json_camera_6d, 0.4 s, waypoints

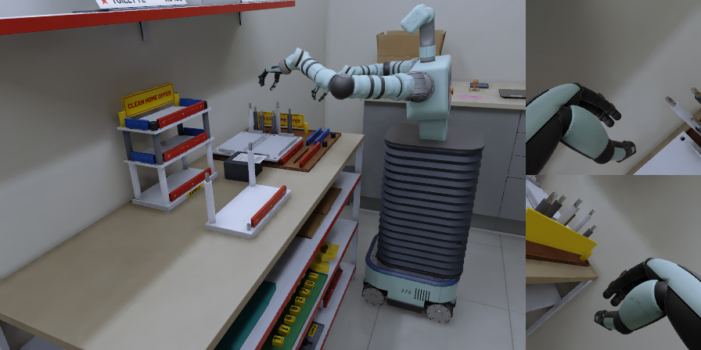R 293 -411 2128, -37 86 35, -93 -31 -21, 17, tips 13 25 104, 18 54 105, 3 54 105. L 20 -402 1783, -32 78 54, 84 50 -22, 32, tips 13 -17 105, 17 -61 105, 3 -62 106. Base. Camera 1507, -5 -91 -40
{"right": {"position": [0.293, -0.411, 2.128], "rotation": [0.070, 0.398, -0.915, -0.928, -0.311, -0.206], "gripper": 0.017, "thumb": [0.013, 0.025, 0.104], "index": [0.018, 0.054, 0.105], "middle": [0.003, 0.054, 0.105]}, "left": {"position": [0.020, -0.402, 1.783], "rotation": [0.436, -0.381, 0.816, 0.841, 0.495, -0.218], "gripper": 0.032, "thumb": [0.013, -0.017, 0.105], "index": [0.017, -0.061, 0.105], "middle": [0.003, -0.062, 0.106]}, "base": [0.000, 0.000, 0.000]}

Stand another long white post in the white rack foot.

{"right": {"position": [0.285, -0.410, 2.121], "rotation": [0.070, 0.398, -0.915, -0.928, -0.311, -0.206], "gripper": 0.022, "thumb": [0.013, 0.021, 0.104], "index": [0.018, 0.058, 0.105], "middle": [0.003, 0.058, 0.105]}, "left": {"position": [0.020, -0.402, 1.783], "rotation": [0.436, -0.380, 0.816, 0.841, 0.495, -0.218], "gripper": 0.032, "thumb": [0.013, -0.017, 0.105], "index": [0.017, -0.061, 0.105], "middle": [0.003, -0.062, 0.106]}, "base": [0.000, 0.000, 0.000]}
